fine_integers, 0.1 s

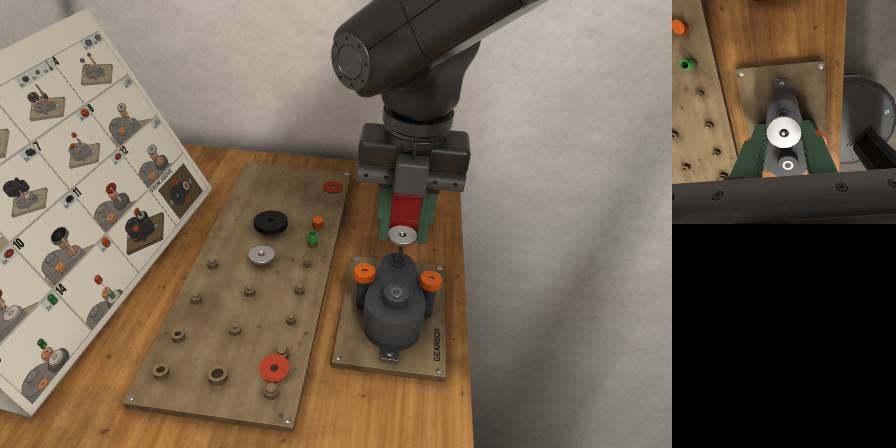R 504 3 97, 0 0 -100, -67 -74 0, 33. Camera 128 360 498, 65 -45 -61, -56 -83 2
50417,265,9705,-29310,11240,-52,3277

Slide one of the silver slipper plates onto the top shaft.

50497,253,8767,-29316,11241,-55,2404
